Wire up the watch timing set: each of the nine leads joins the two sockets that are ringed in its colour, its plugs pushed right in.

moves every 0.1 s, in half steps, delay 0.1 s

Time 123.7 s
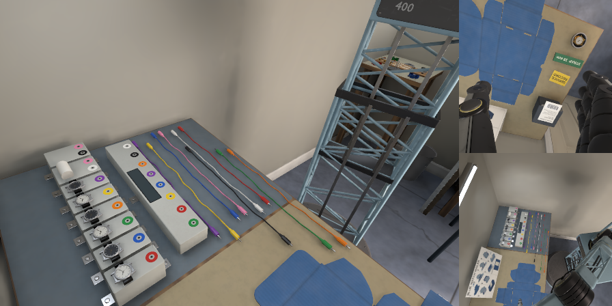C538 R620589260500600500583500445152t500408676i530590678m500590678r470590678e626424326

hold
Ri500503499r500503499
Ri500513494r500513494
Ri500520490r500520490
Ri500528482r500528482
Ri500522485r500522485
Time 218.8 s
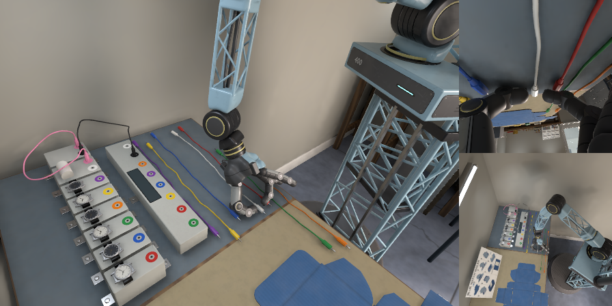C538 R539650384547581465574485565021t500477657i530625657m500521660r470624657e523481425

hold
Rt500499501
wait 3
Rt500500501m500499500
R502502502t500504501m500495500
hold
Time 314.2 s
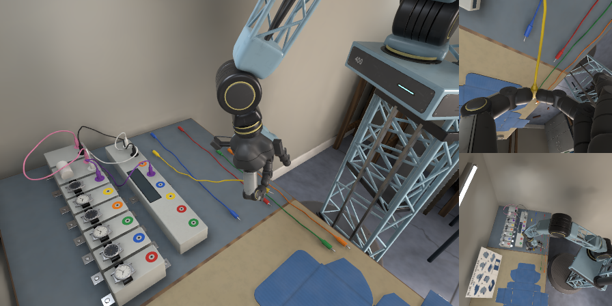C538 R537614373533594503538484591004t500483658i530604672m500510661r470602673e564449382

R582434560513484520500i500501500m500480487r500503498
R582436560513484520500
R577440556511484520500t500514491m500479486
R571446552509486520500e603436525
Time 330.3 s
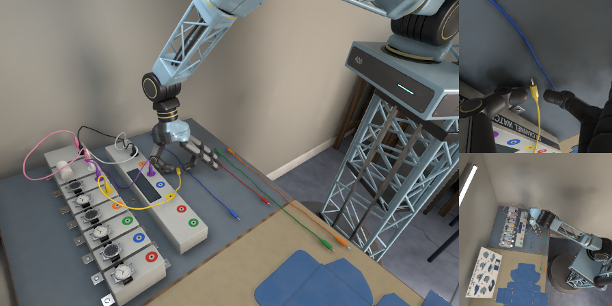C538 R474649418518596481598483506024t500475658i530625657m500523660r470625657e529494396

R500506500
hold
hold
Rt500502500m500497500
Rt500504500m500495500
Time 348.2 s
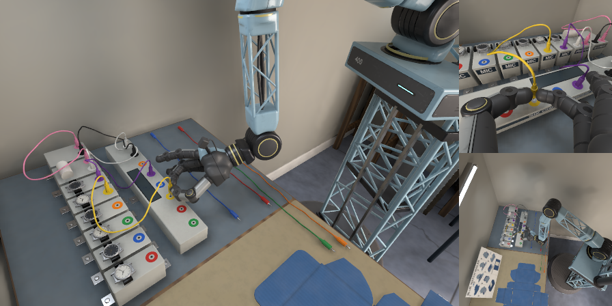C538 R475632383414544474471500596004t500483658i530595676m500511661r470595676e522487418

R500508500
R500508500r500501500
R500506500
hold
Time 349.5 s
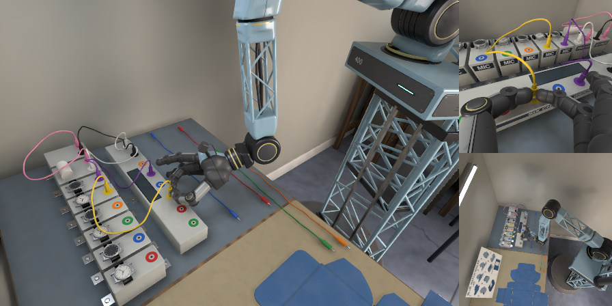C538 R475636383414544474471500596004t500483658i530595676m500511661r470595676e521491418

Rt500521485m500470477
R500500500t500522484m500468476
hold
Rm500468475
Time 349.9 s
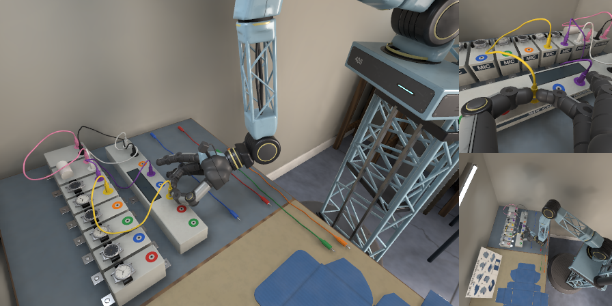C538 R475636383414544474471500596004t500484659i530595676m500511661r470595676e521491418

hold
Rt500519487m500472480
Rt500508495m500487493
Rt500499500m500499500
R500500500500500502500m500501500
Rt500499500
R500496500t500498500m500502500
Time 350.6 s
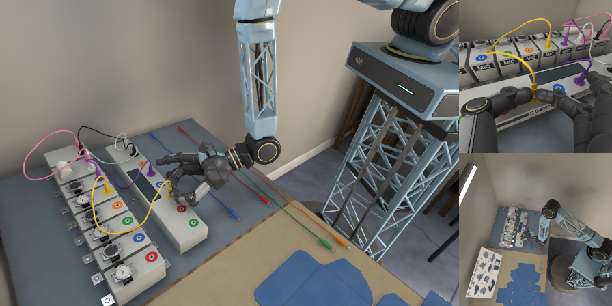C538 R475636383414544474471499596004t500483659i530595676m500511661r470595676e521491417

R500490500t500497500m500503500
R498482500t500495500i500508496m500506500r500509496
R496478498t500498499i500517491m500505499r500517491
R492482496t500500499i500517491m500503499r500519489
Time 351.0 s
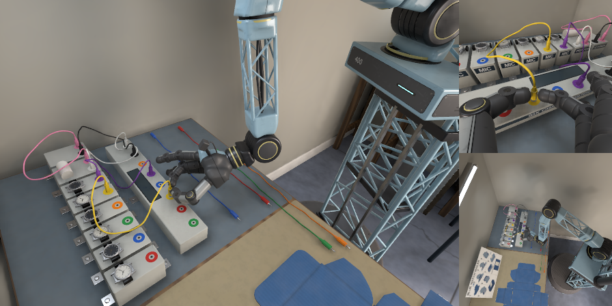C538 R475633383414544474471499596012t500480659i530598674m500515661r470599675e521490418

R488492496i500516490r500515490
R488498496i500514489r500512491
R494500498t500501500i500511491r500511491
Ri500508493
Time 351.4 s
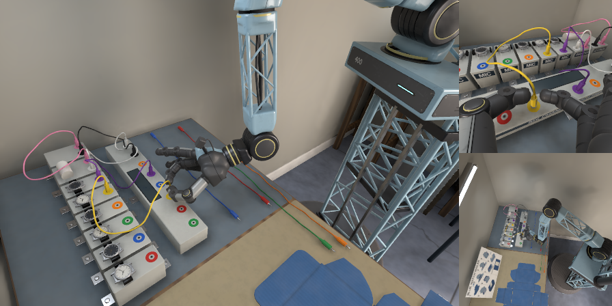C538 R473632382414544474471499596013t500481658i530619662m500517660r470618663e522488418

hold
Rt500501500m500498499r500502498
Rt500504500m500495499
Rt500505500m500495500
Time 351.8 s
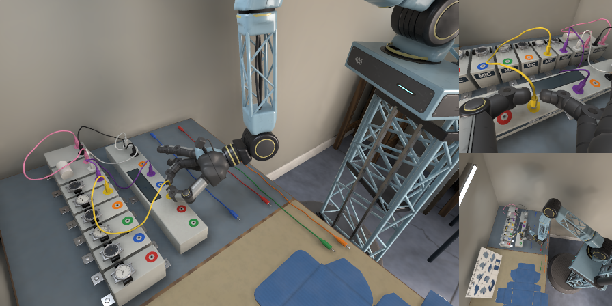C538 R473631382414544474471499596011t500481658i530624657m500516660r470624657e522488418

Rm500495500
Rt500504500m500495500
Rt500499500m500498500
R500504500t500505496i500498502m500490494r500498502
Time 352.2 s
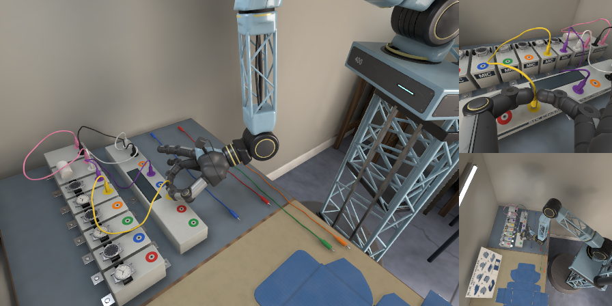C538 R473631382414544474471499596003t500485658i530624657m500511661r470624657e522488418

R500510500t500514491i500494505m500478485r500493506
R500516500t500520486i500493506m500469476
R500518500i500492506r500492506
R500522502t500519488i500492506r500492506
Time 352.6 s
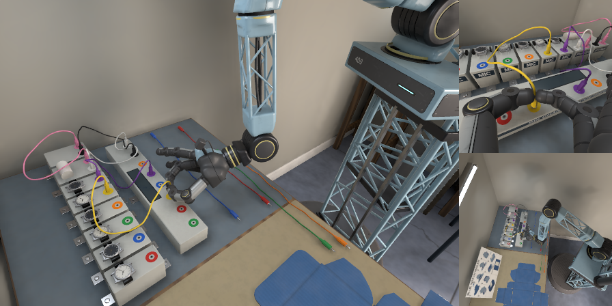C538 R473633381414543474471499596000t500487656i530619662m500509658r470619662e522489418

R500524502i500492506m500471478r500492506
R500522502i500492505r500492505
R502526502i500492505r500492505
R502528502i500492505m500471479r500492505
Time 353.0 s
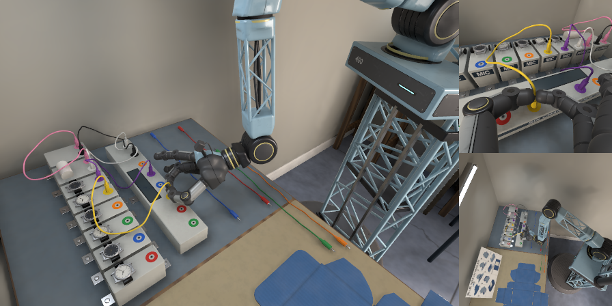C538 R472634381414543474471500596000t500487656i530609668m500509658r470609669e521491418

R504530502i500492505r500492505
R504532502i500492505r500492505
Ri500493504r500494503
R504532502
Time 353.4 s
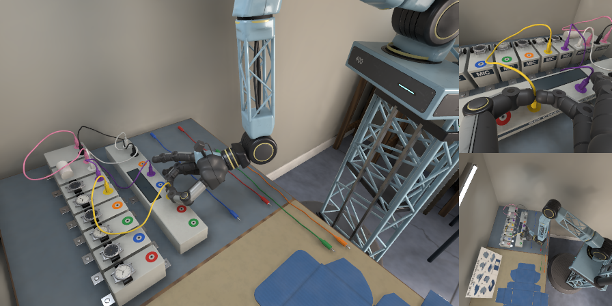C538 R472634381414543474471500596000t500487655i530600674m500509658r470600674e521491418

hold
Rr500498501
Rt500518490i500499500m500471480
R502522500500500500500t500513492i500505497m500477485r500503498
R500510500t500502499i500515491m500493496r500515491
R500502498500500502500t500492502i500523485m500508502r500524485
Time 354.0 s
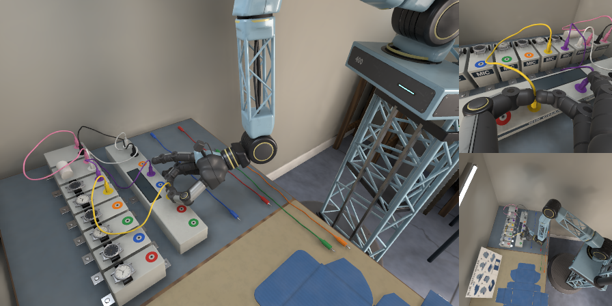C538 R472634381414543474471500596000t500487655i530599675m500509658r470598675e521491418

R502494498t500490503i500523484m500512503r500520486
R512478502t500489503i500514489m500513503r500515488
R530458511t500493502i500508494m500508502r500508493
R557446526t500498500m500502500
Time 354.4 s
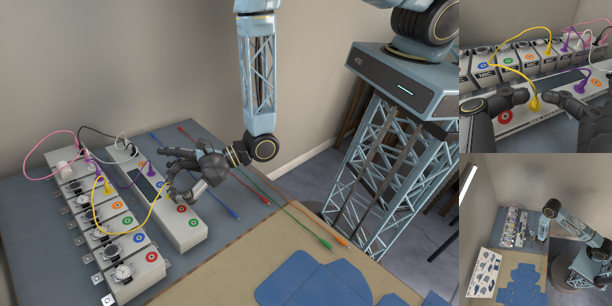C538 R474631382414543474471500596020t500478658i530622659m500521660r470621660e522489418

R577442538
R579456550514498500500e520452493
R568472558532496503500
R553488555546494503500
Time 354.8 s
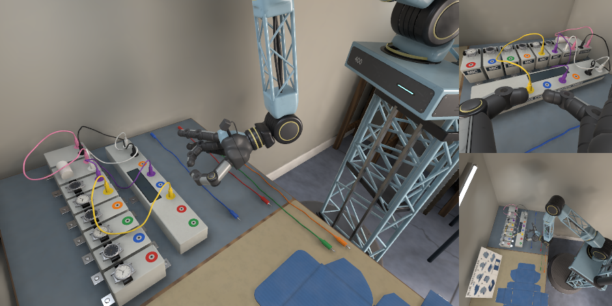C538 R489620390414544476470493595022t500477657i530625657m500522660r470625657e525478420

R541498555554494501500
R533504553558492500500
R529508551558490498500
R525510551558488494500
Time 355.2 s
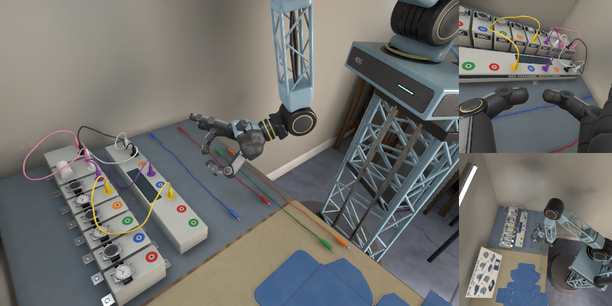C538 R497620402415551488464459584021t500477657i530625657m500521660r470625657e531472410

R521512551556488491500
R521512549556488489500
R521514547556486487500
R519512547554484485500
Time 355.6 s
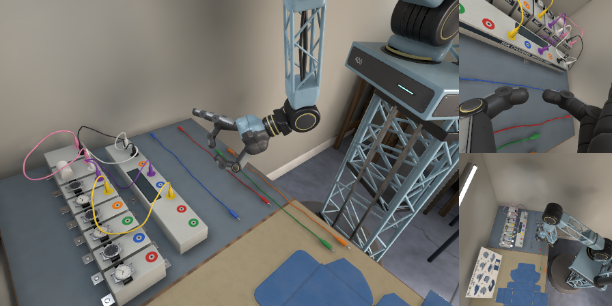C538 R502622412418558501453433558021t500477657i530625657m500521660r470625657e537470399

R519512547552484483500
R517512546553482481500e540496443
R519512545553482479500
R519512545549480477500
